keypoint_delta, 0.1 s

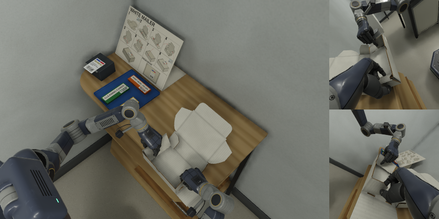R 81 1127 456, -22 93 29, -53 -36 76, 0, tips 14 42 123, 17 53 125, 6 44 64, -10 41 57, -22 41 52. L -63 1129 601, 0 100 0, -77 0 64, 18, tips 15 -24 125, 15 -69 125, 6 -44 73, -10 -40 65, -22 -39 58. Base. Camera 2019, 0 80 60, 100 0 0

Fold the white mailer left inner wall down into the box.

R502508503497499497497499497t506529485i505472484m500501498r499501499l500501499 L498500502506500496499499502t500499500i500501500m500501500r500500500l500500500 B500500500
